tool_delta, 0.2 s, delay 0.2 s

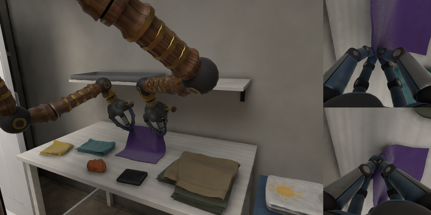R -8 411 1085, 26 91 31, -90 35 -27, 1, tips 0 -7 182, 9 1 183, 3 13 182, -12 0 181. L -199 411 1175, 37 89 25, 32 13 -94, 2, tips 0 11 180, 14 -4 181, 1 -10 183, -12 4 182. Base. Camera 545, -1 25 97, 100 3 0

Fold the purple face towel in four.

R488492528501499500499t500524487i468499481m497469480r528500482 L505485527501501500498t500481488i471505482m498530481r529496481 B500500500
